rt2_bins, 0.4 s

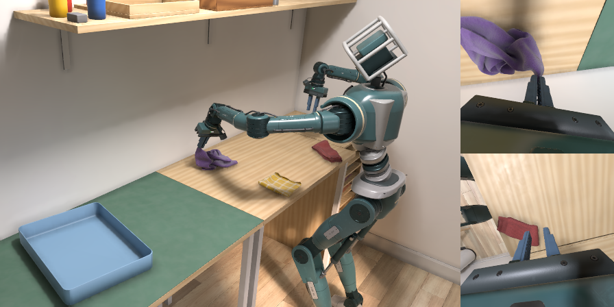R 419 -223 1010, 1 15 -99, 100 0 1, 25. L 636 363 906, 43 3 -90, 27 95 16, 4. Base. Camera -640 1728 1723, 57 -71 -41, -76 -65 6

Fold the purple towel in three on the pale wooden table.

0 123 150 145 171 127 132 151 97 91 200 140 138 92 254 128 128 128
